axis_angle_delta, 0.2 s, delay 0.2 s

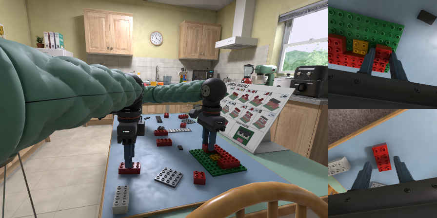R 614 66 54, 0 0 -100, -19 98 0, 48. L 868 221 45, 0 0 -100, -40 91 0, 31. Camera 761 -355 309, -11 97 -22, 99 12 3

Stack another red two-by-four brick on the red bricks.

right position: 0.0 0.0 -2.1
left position: 0.3 0.2 -0.5; gripper: 0.0
